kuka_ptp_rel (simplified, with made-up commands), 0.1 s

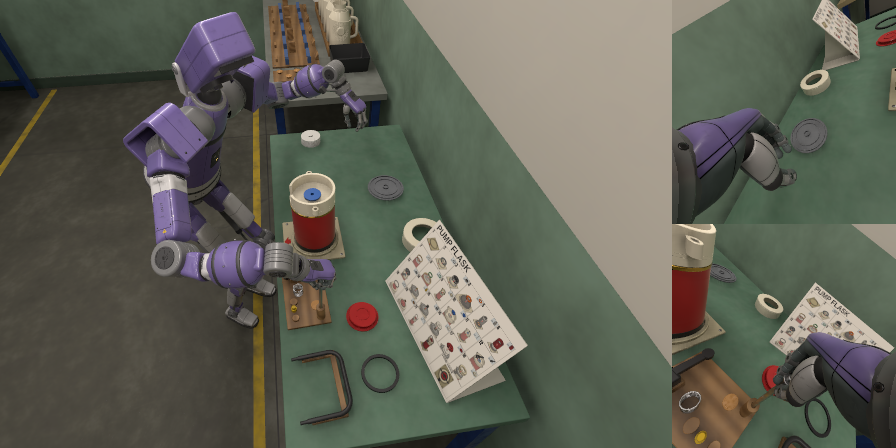R joints 64 51 -25 90 76 -74 -29, 553 -291 192, 0 1 -100, 71 70 0, 0, tips 15 38 124, 24 53 125, 6 54 125, -10 41 58. L joints 13 51 38 118 66 -85 -7, 400 430 231, 0 0 -100, -98 18 0, 25, tips 15 -27 124, 24 -67 126, 6 -66 125, -10 -40 66. Torso joints 424. Base. Camera 811 -833 1122, -24 62 -75, 93 36 0

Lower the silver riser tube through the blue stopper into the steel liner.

R: PTP_REL {A1 0.33, A2 0.10, A3 0.06, A4 0.19, A5 0.10, A6 -0.38, A7 0.26}
R: SET_ring({ring_x 0.0, ring_y 0.9, ring_z -1.1})
